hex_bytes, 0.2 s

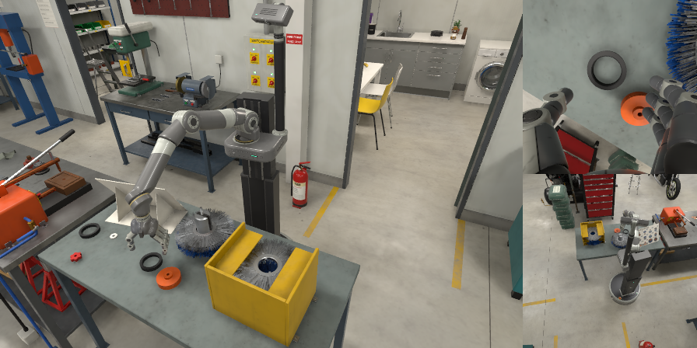R -555 1062 1055, -10 99 3, 99 9 8, 122, tips 0 -73 176, 30 71 178, 0 71 178, -30 72 178. Base. Camera 1192, -2 55 84, 100 4 0

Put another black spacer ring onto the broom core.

88E77197F73E7B67E233B800800800800800800800800800800800800800800800
